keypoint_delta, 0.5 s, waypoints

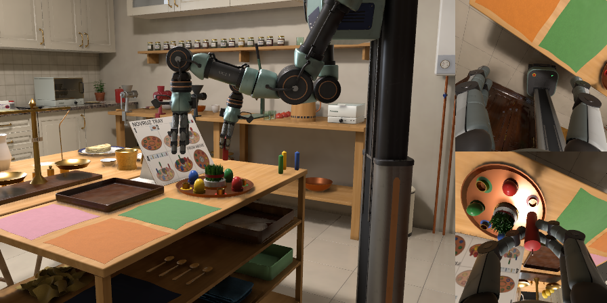R -7 269 1634, -20 98 4, -18 0 -98, 13, tips 0 -16 145, 12 15 146, -12 13 146. L -128 199 1221, 0 100 0, 5 0 100, 126, tips 0 75 145, 12 -74 147, -12 -74 147. Base. Camera 1226, 0 18 98, 100 0 0

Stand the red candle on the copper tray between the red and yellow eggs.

R501500501497500487501500511t500510496i500492497m500492497 L501500500500499501500499501 B525526478
